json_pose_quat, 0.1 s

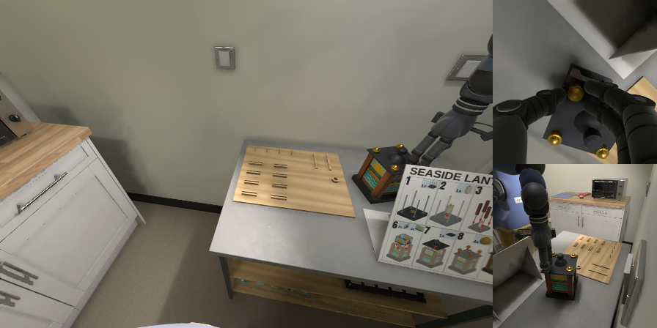R 767 -383 190, 0 0 -100, -71 70 0, 25, tips 0 -24 176, 15 23 178, -15 23 178. Base. Camera 135 20 612, 70 24 -68, 32 -95 -1
{"arm": {"position": [0.767, -0.383, 0.190], "rotation": [0.001, 0.387, -0.922, -0.002], "gripper": 0.025, "thumb": [0.000, -0.024, 0.176], "index": [0.015, 0.023, 0.178], "middle": [-0.015, 0.023, 0.178]}, "base": [0.000, 0.000, 0.000]}

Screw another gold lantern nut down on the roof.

{"arm": {"position": [0.768, -0.383, 0.190], "rotation": [-0.001, 0.580, -0.814, -0.002], "gripper": 0.024, "thumb": [0.000, -0.025, 0.176], "index": [0.015, 0.022, 0.178], "middle": [-0.015, 0.023, 0.179]}}
